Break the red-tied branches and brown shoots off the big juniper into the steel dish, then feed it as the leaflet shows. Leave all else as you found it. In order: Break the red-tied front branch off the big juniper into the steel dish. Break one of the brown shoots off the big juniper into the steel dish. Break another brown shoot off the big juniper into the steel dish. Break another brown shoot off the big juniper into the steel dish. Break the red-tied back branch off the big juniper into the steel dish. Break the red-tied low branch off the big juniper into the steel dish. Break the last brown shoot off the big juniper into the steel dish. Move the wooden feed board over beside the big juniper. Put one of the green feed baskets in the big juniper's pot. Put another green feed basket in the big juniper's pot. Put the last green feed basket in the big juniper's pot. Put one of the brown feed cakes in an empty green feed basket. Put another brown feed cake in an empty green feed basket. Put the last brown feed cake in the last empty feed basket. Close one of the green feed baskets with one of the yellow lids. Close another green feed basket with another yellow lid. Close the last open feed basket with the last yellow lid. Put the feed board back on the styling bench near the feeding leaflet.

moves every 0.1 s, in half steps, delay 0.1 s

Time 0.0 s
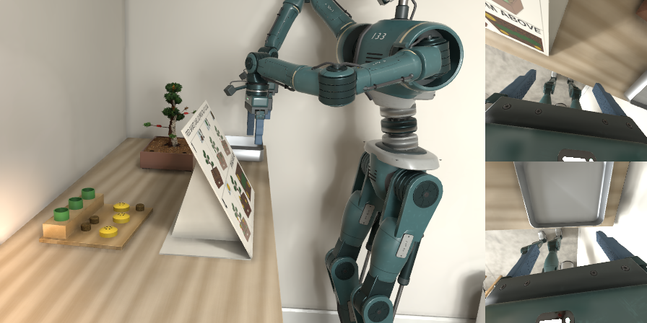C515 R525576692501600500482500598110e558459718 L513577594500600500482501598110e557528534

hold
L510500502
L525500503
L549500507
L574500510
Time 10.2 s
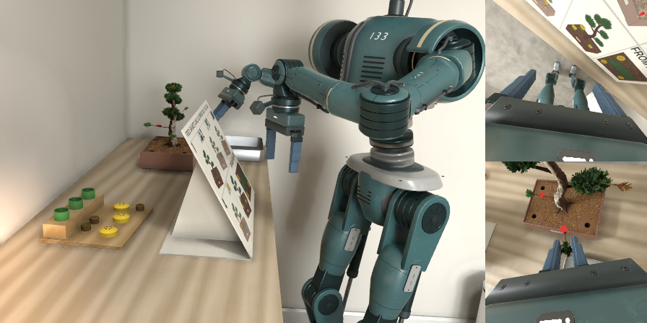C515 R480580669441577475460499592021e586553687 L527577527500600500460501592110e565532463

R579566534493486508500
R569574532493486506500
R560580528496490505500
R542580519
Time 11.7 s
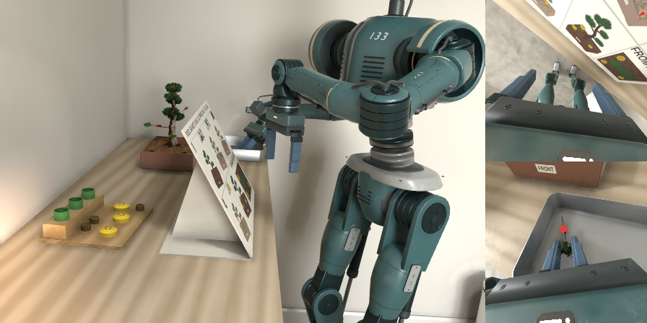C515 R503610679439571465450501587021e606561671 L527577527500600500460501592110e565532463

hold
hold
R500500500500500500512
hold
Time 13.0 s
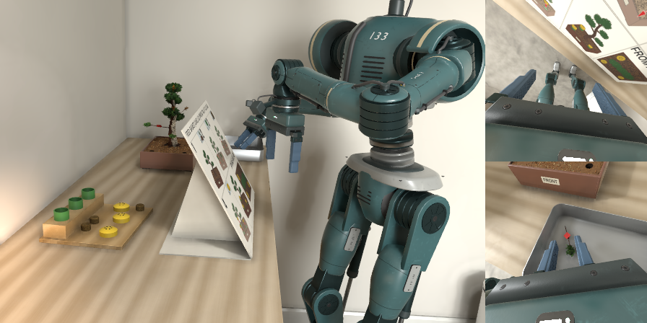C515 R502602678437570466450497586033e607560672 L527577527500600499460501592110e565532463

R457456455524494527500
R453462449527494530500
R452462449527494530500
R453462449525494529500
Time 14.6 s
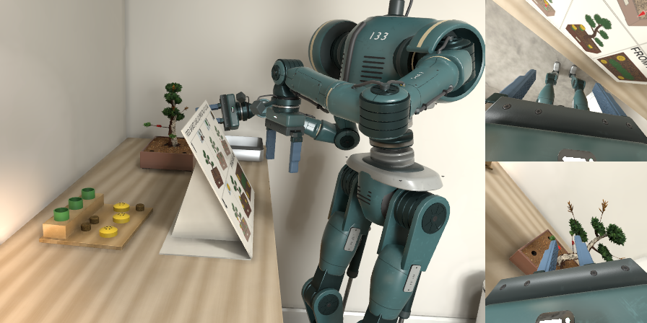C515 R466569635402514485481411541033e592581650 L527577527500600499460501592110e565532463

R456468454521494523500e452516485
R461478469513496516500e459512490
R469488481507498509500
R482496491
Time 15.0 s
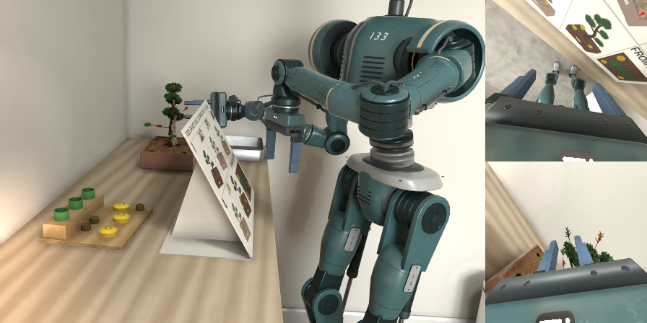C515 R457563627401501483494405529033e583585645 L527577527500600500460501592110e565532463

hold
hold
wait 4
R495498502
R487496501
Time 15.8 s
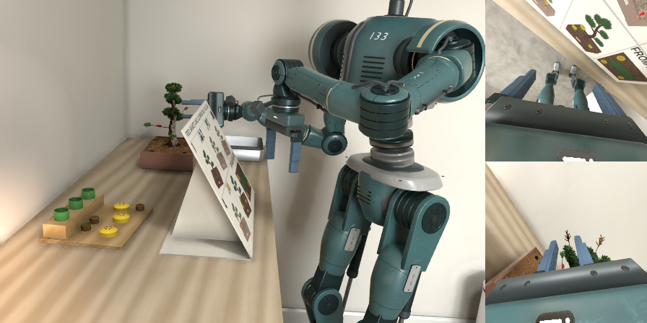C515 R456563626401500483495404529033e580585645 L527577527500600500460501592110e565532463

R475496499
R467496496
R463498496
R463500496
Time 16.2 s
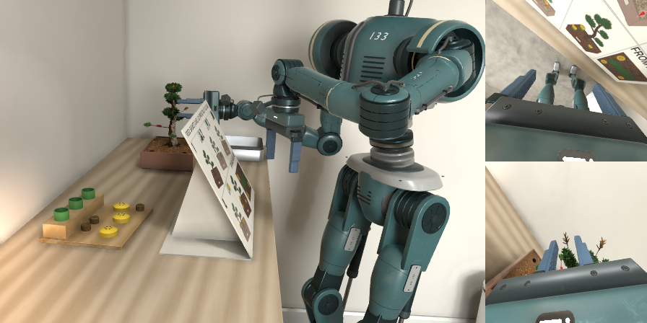C515 R451562626401500483495404529033e576586644 L527577527500600500460501592110e565532463

R470500495
R478500496
hold
hold
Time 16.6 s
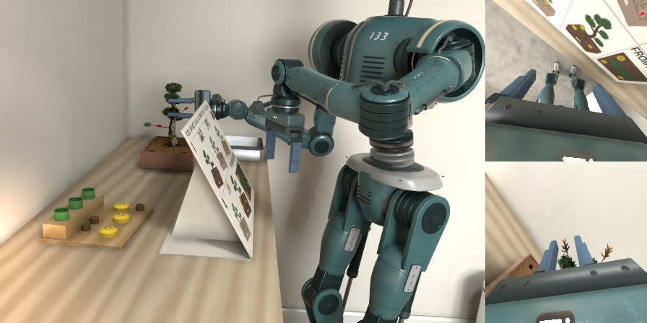C515 R445562625401500483495404529033e569586644 L527577527500600500460501592110e565532463

hold
R500500500500500500467
hold
hold
hold
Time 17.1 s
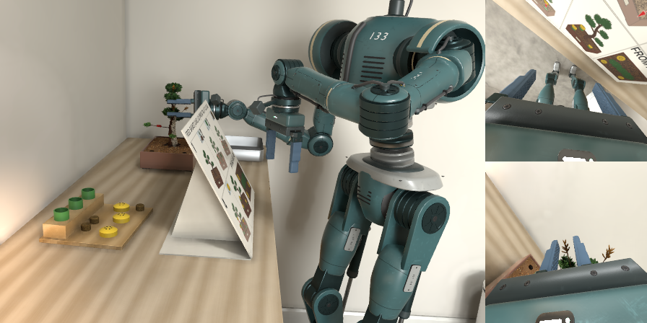C515 R444562625401500483495404529019e569586644 L527577527500600500460501592110e565532463

hold
hold
hold
hold
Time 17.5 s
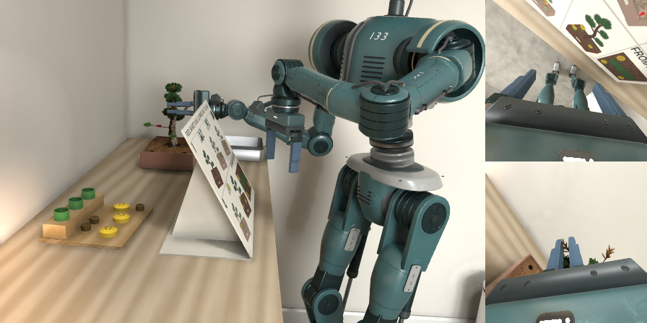C515 R444562625401500483495404529012e569586644 L527577527500600500460501592110e565532463

R500498496
R504496491
R519498486496500494500
R535502488491500490500
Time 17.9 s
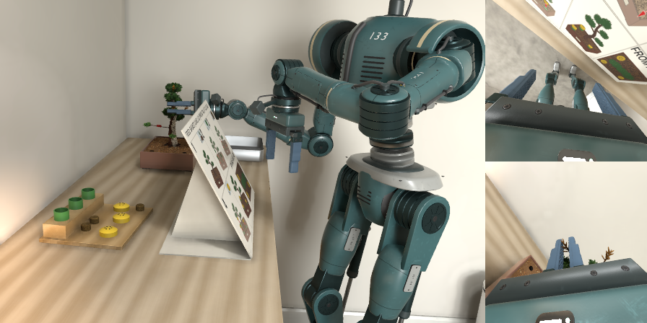C515 R445562624401501483494404529012e569586643 L527577527500600500460501592110e565532463

R558508501483502483500e549502479
R574518519477502476500e566496490
R578530537472500472500e573488516
R573538555472500472500
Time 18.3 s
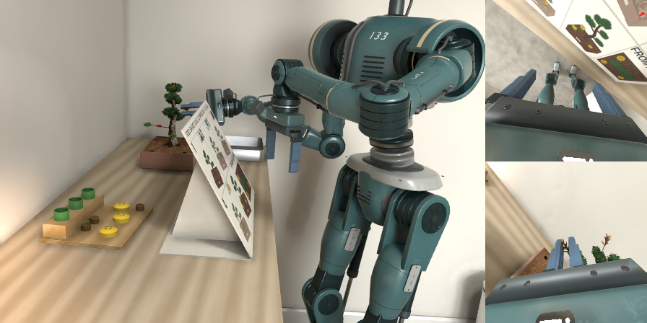C515 R458564625402513483481411541012e578587639 L527577527500600500460501592110e565532463

R566542567473500470500
R561542574473502470500
R558542577473504470500e553462557
R553542579475506471500e547462549
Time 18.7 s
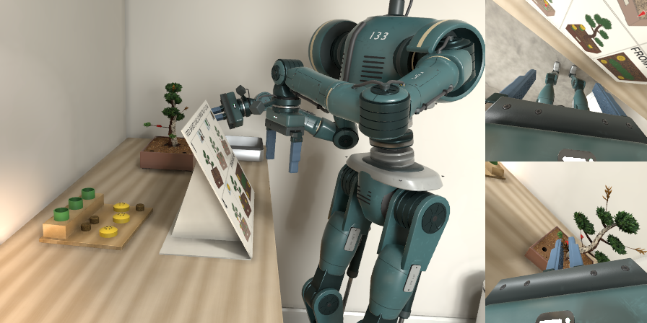C515 R471573640407530480464426557012e592581651 L527577527500600500460501592110e566532463

R547542581475508471500e537462547
R544542584475508471500e529462546
R544542584476508469500
R544540584476510469500
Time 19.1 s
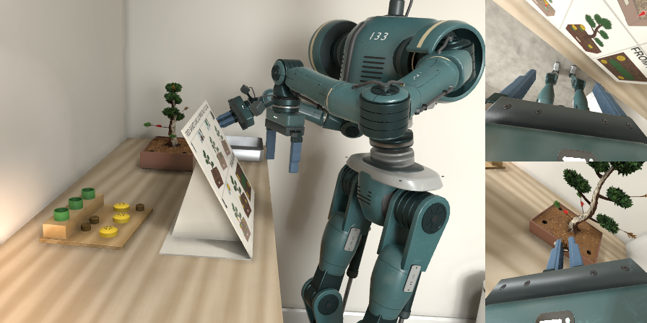C515 R480581657414546477453447571012e600573661 L527577527500600500460501592110e566532463

R544542584476510469500
R545544587475508471500
R546544589475508471500
R546544589476508469500
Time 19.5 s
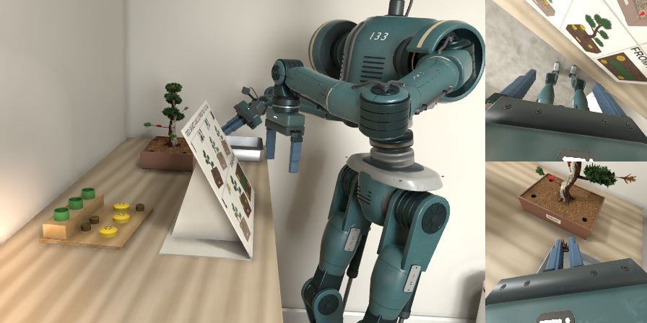C515 R491591677426561473449474582012e603564671 L527577527500600500460501592110e565532463

R544544584478506470500
R542546579479506472500
R532554560482506480500
R521556539490504487500
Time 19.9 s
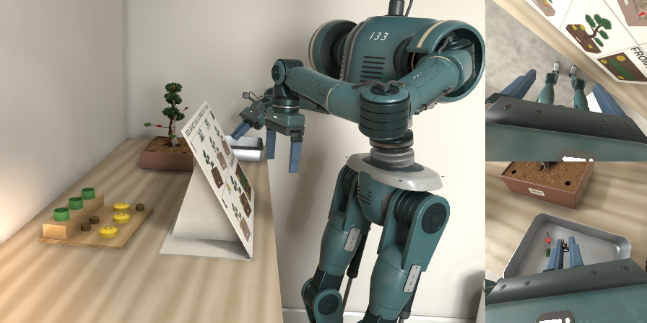C515 R499601694437570466450497586012e600559677 L527577527500600500460501592110e565532463

R509550516497502492500
R502536505
R500520500
hold
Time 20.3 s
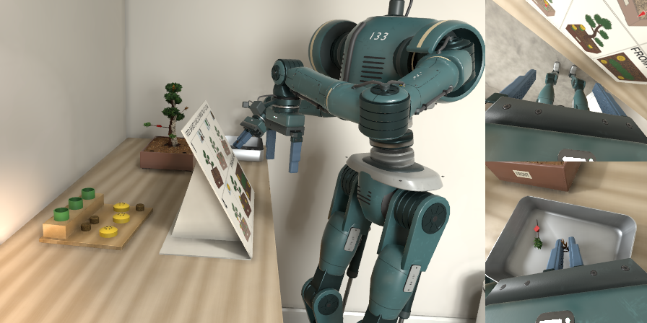C515 R500609696439571465450500587012e598561677 L527577527500600500460501592110e565532463

hold
hold
R500500500500500500512
hold
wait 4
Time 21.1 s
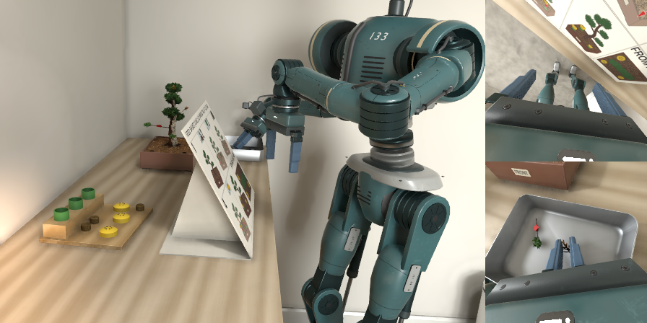C515 R500609696439571465450500587023e598561677 L527577527500600500460501592110e565532463

hold
hold
hold
hold
R500486500
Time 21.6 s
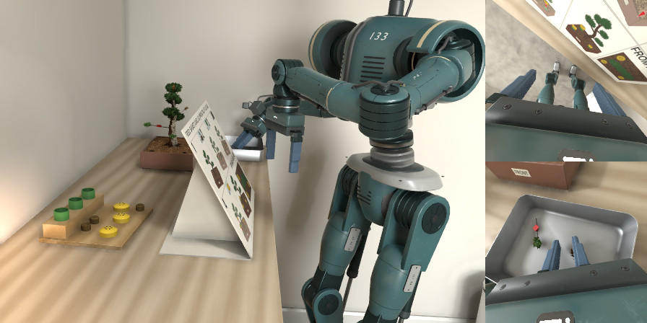C515 R500609696439571465450500587024e597561677 L527577527500600500460501592110e565532463

R499468497501500503500
R490448487503500508500
R480438475506500513508
R464434460511498522500
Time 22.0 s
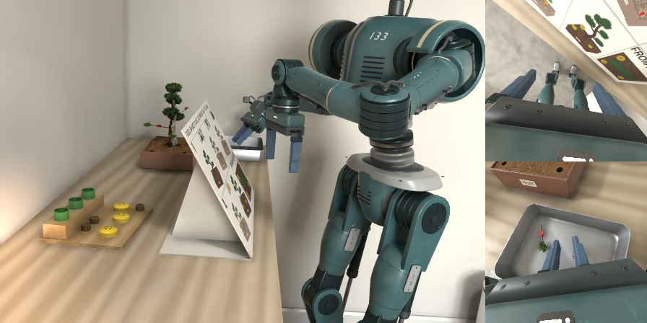C515 R498601694437570466450497587024e599560677 L527577527500600500460501592110e565532463

R454440447516498530500
R447442438516500534500
R448442436516500536500
R447442438518498537500
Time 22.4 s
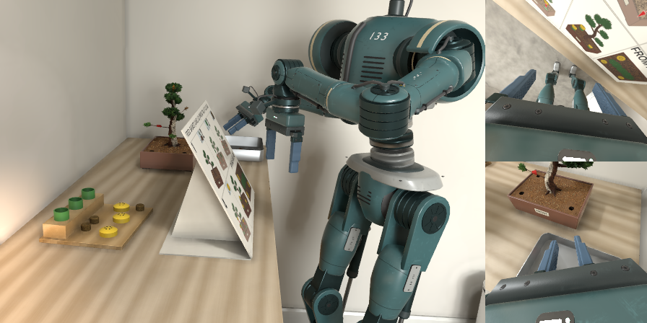C515 R489589683423558472453478585032e601563673 L527577527500600499460501592110e565532463

R449442439518498535500
R448440436518500535500
R450440435516500534500
R450442435516498534500
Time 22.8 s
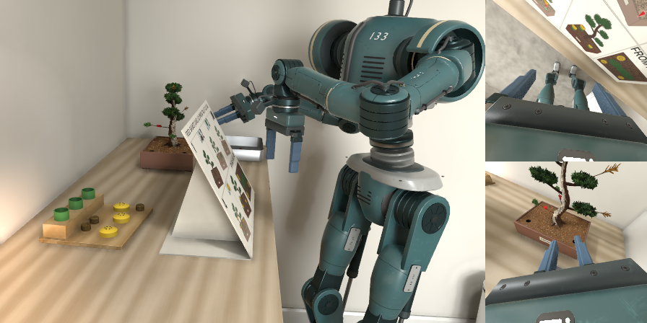C515 R478575668410537478462454580032e599572664 L527577527500600499460501592110e565532463

R450442437518498535500
R450440435518500535500
R453440434518500535500e457536455
R453442434516498534500e454532458
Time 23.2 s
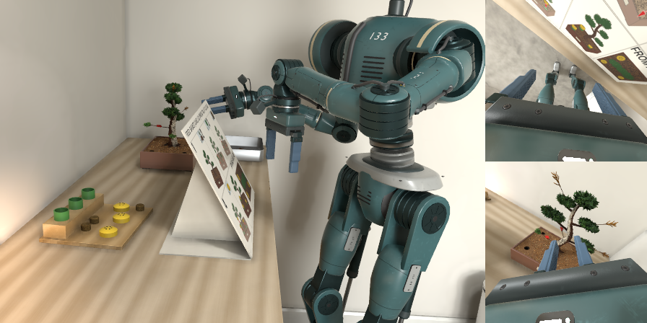C515 R469564656404518481474438574032e594577658 L527577527500600499460501592110e565532463

R452440436516498534500
R451444440515500532500
R452452447515500527500
R459468462510498519500
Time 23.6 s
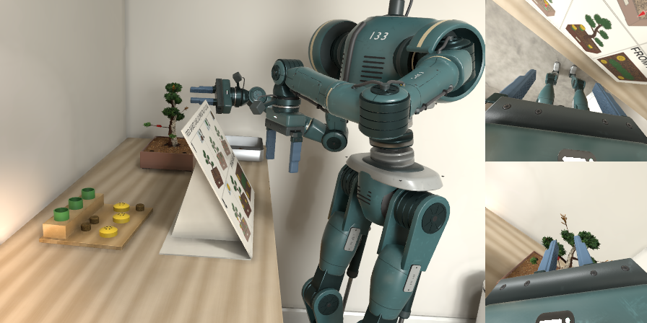C515 R459552643402497481490426566032e583583650 L527577527500600499460501592110e565532463

R471484480504498510500
R483494493
hold
R500500500
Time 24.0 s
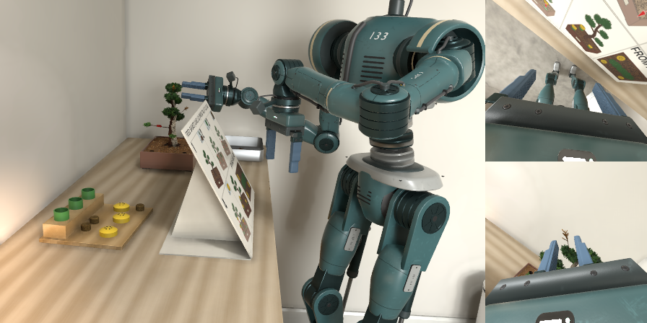C515 R454549638402490480495423564032e576584648 L527577527500600500460501592110e565532463

hold
hold
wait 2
R494500498
R487498495
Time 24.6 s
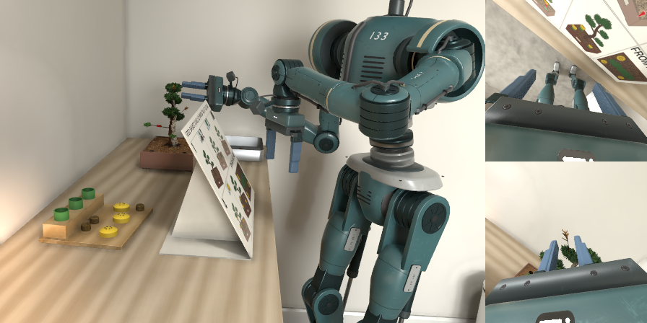C515 R454549638402490480494423564032e576584648 L527577527500600500460501592110e565532463

R477496493e471506482
R468496494
R462496492
R462496492
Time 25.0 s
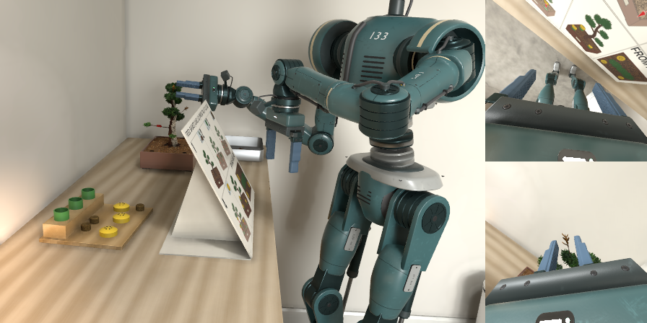C515 R449548637402490480494423564032e571585645 L527577527500600500460501592110e566532463

R470498495
R480498496
hold
R498500499
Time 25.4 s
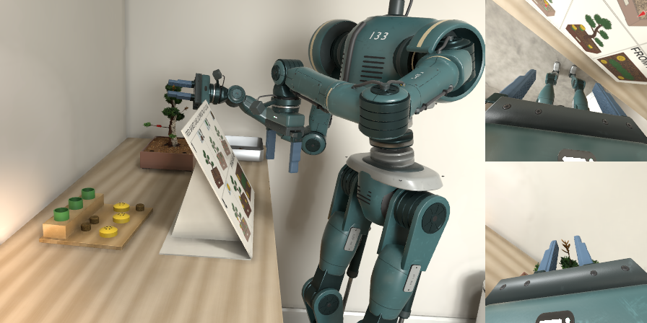C515 R443547636402490480495423564032e564586644 L527577527500600500460501592110e566532463

hold
R500500500500500500468
hold
hold
hold
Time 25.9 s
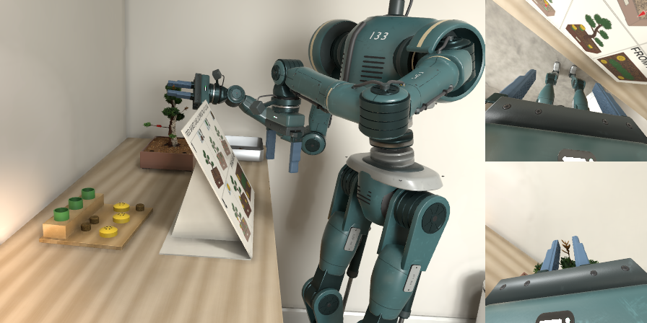C515 R443548636402490480494423564016e564586644 L527577527500600500460501592110e566532463

hold
hold
hold
hold
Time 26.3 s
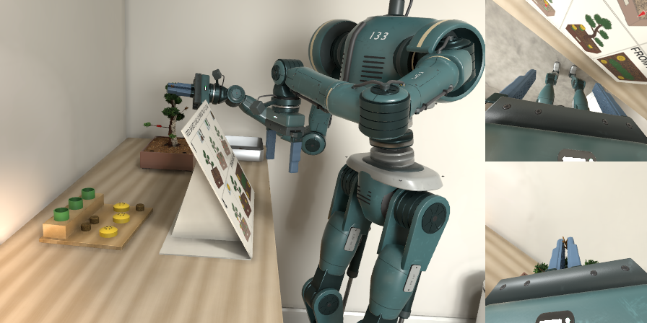C515 R443547636402490480494423564008e564586644 L527577527500600500460501592110e566532463

hold
hold
R501496496
R505492493
R518484498498502495500
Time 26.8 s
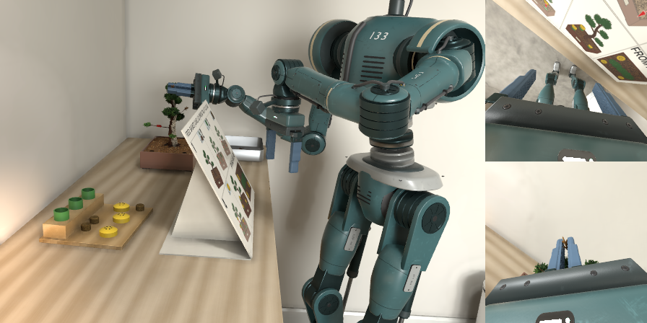C515 R443547635402490480494423564008e564586644 L527577527500600500460501592110e566532463

R535478510491504490500
R557480529486506481500
R573494550480508475500e529506481
R574522564478510470500
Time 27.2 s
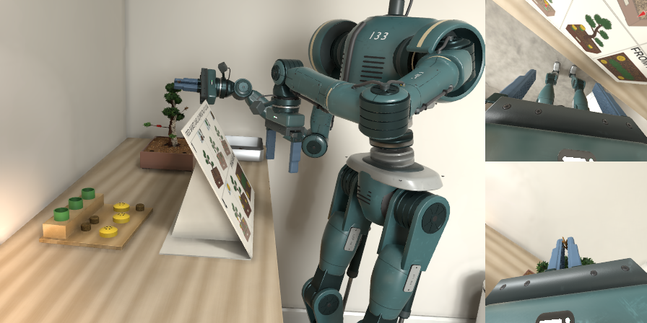C515 R450544638402497483491427568008e566587639 L527577527500600500460501592110e566532463

R569552570478512470500
R566570573478512470500
R566576573476510469500e562492512
R564578573476510469500
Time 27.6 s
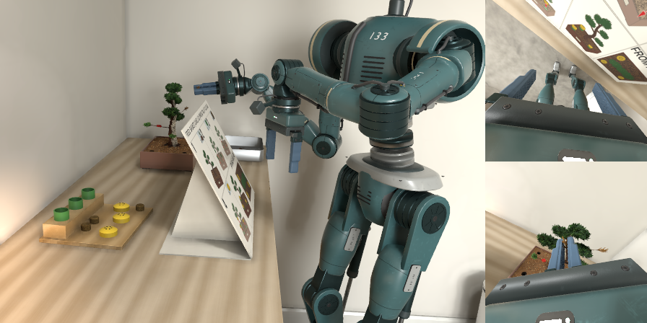C515 R466554654402519490481444581008e580586641 L527577527500600500460501592110e565532463

R562580572478510470500
R564580573478510468500
R566578571478512468500
R566576571478512470500e538484517
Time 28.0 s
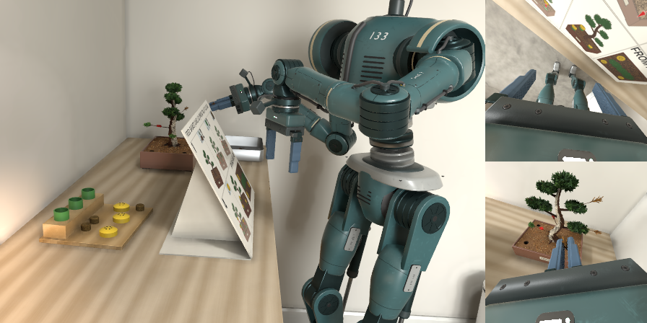C515 R479570669408539492477462590008e591583645 L527577527500600500460501592110e566532463

R567578570478510470500e531484519
R567578570478510470500
R567578570478510470500
R565576569478510470500
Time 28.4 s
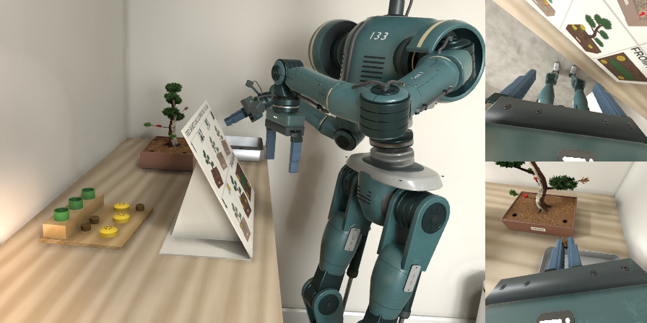C515 R491584682417555492477480595008e596580648 L527577527500600500460501592110e566532463

R561576563479510470500
R547576549485508477500
R531572531491506486500
R514556514e494506493
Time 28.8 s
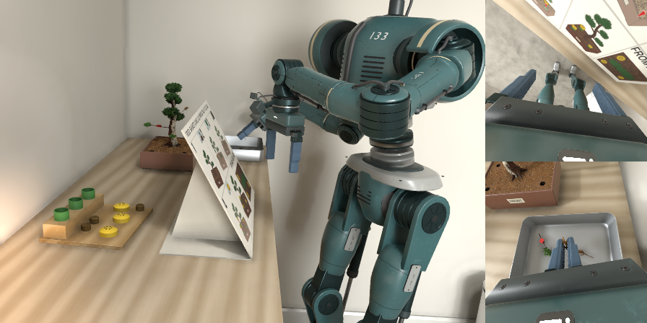C515 R504602696429570488482498598008e599576655 L527577527500600500460501592110e566532463

R505538504499502497500e491508490
R500520500
hold
hold
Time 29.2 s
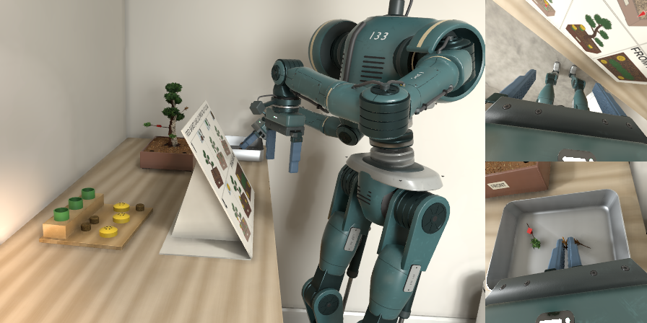C515 R505609697431571488483500599008e598578653 L527577527500600500460501592110e566532463

hold
R500500500500500500512
hold
hold
hold
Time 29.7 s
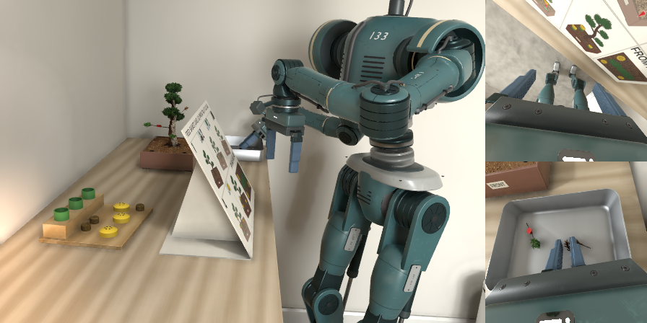C515 R505609697431571488483500599019e598578653 L527577527500600500460501592110e565532463

hold
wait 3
R500486500
R498470499
R489450496495502502500
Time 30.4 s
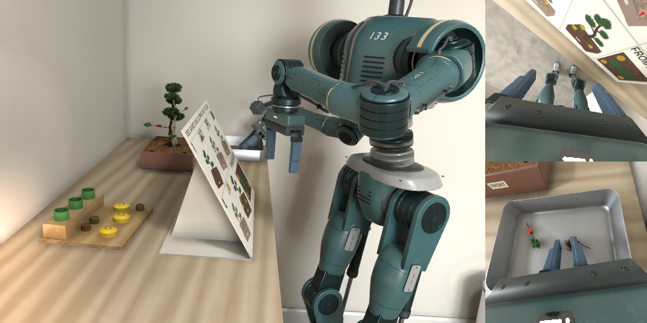C515 R505608697431571488483500599020e598577653 L527577527500600500460501592110e565532463

R480440492487504506512
R463436485480508512500
R452442481474510516500
R443444480471512519500
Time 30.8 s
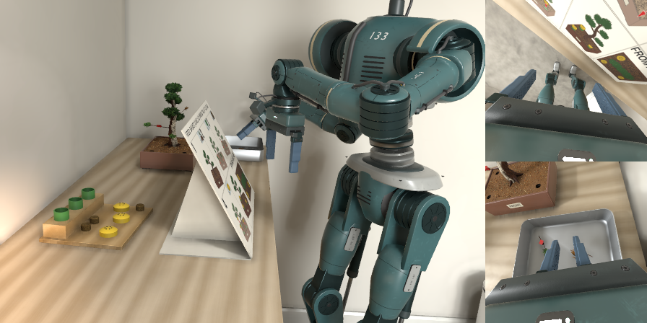C515 R501597695428567485486507599031e596577656 L527577527500600500460501592110e565532463

R441446481469512518500
R442446479469512520500
R443446480469512520500
R443446480469512518500
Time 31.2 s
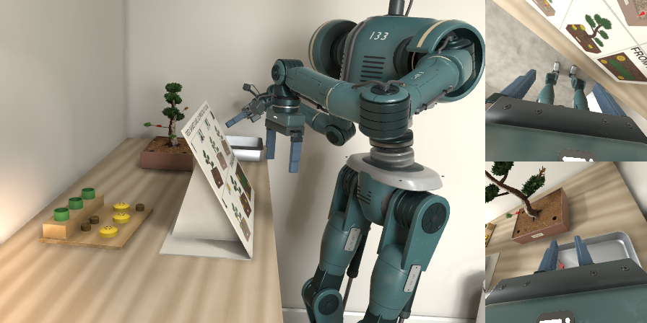C515 R489585691418553478492527596032e588580656 L527577527500600499460501592110e565532463

R443444480469512518500e448516486
R443446480469512518500
R443446482469512518500
R443446482471512519500
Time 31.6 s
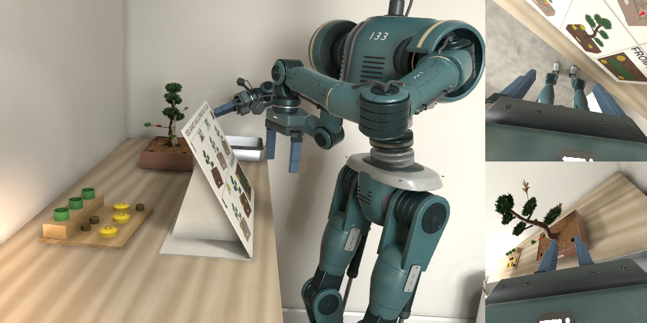C515 R477574686411538476496548588032e577583653 L527577527500600499460501592110e565532463

R443444482471514519500
R445444481469514520500
R445446481469512518500
R444452484472510517500
